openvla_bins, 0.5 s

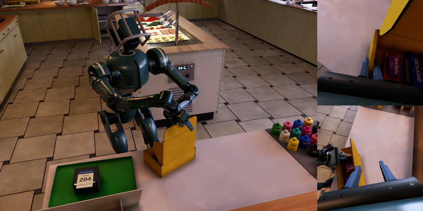R 137 100 1265, 52 61 60, 59 24 -77, 52. L 154 232 1549, 42 90 -9, -79 32 -52, 9. Base. Camera 1790, -2 -87 -50

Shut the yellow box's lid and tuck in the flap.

87 112 187 132 111 162 122 128 128 128 128 128 128 0 128 128 128
